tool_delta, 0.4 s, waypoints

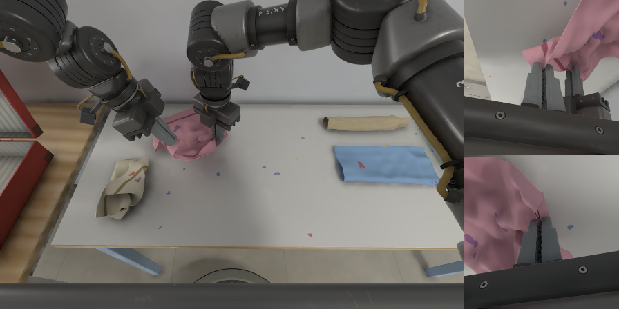R -39 478 400, -2 100 0, 81 1 -59, 3. L -138 386 313, 40 91 0, 1 0 100, 2. Base. Head 0 55. Camera 566, 0 82 57, 100 0 0

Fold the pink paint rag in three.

R524535447502497523501 L469514474500504500501
